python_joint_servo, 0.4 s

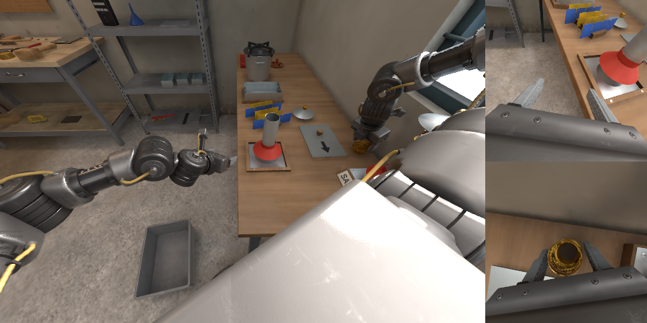R joints -7 120 -34 112 -53 -8 29, 265 -717 42, -6 -41 -91, -99 15 0, 66. L joints 78 1 -88 103 -45 -44 -68, 498 -192 56, 46 -66 -59, -82 -57 0, 83. Torso joints 632. Base. Camera 116 -41 504, 55 -34 -77, -53 -85 0
right.servo_j([-0.122, 2.096, -0.598, 1.962, -0.928, -0.139, 0.505])
right.gripper.move(0.066)
left.servo_j([1.360, 0.013, -1.543, 1.796, -0.779, -0.773, -1.188])
left.gripper.move(0.083)
torso.move(0.632)
base.move(0.000, 0.000, 0.000)

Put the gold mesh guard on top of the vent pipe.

right.servo_j([-0.128, 2.095, -0.592, 1.961, -0.932, -0.141, 0.507])
right.gripper.move(0.046)
